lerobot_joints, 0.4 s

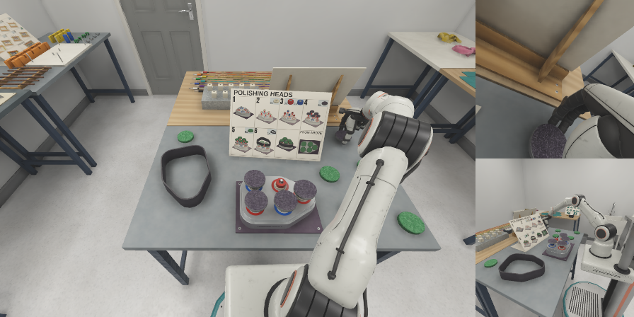R joints 33 50 65 9 35 -36, 767 -398 33, 0 0 -100, 95 -32 0, 69, tips 21 20 177, 34 112 178, 8 110 178, -14 57 90, -30 56 81. Torso joints 528. Base. Camera 21 152 713, 66 -2 -75, -3 -100 0
{"j1.pos": 33.3, "j2.pos": 50.1, "j3.pos": 65.0, "j4.pos": 9.1, "j5.pos": 34.8, "j6.pos": -36.4, "grip.pos": 51, "thumb_x.pos": 21.0, "thumb_y.pos": 20.3, "thumb_z.pos": 176.7, "index_x.pos": 33.8, "index_y.pos": 111.5, "index_z.pos": 178.2, "middle_x.pos": 8.4, "middle_y.pos": 110.4, "middle_z.pos": 177.9, "ring_x.pos": -13.7, "ring_y.pos": 57.3, "ring_z.pos": 89.8, "little_x.pos": -30.0, "little_y.pos": 56.2, "little_z.pos": 80.7, "t1.pos": 528.2, "forward.pos": 0.0, "left.pos": 0.0, "turn_left.pos": 0.0}

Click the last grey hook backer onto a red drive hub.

{"j1.pos": 31.7, "j2.pos": 36.0, "j3.pos": 81.8, "j4.pos": 4.1, "j5.pos": 30.1, "j6.pos": -24.5, "grip.pos": 40, "thumb_x.pos": 25.3, "thumb_y.pos": 64.8, "thumb_z.pos": 165.7, "index_x.pos": 32.0, "index_y.pos": 87.5, "index_z.pos": 174.3, "middle_x.pos": 7.8, "middle_y.pos": 87.5, "middle_z.pos": 172.0, "ring_x.pos": -14.6, "ring_y.pos": 58.4, "ring_z.pos": 83.1, "little_x.pos": -29.7, "little_y.pos": 58.0, "little_z.pos": 75.2, "t1.pos": 528.2, "forward.pos": -0.1, "left.pos": -0.1, "turn_left.pos": 0.0}
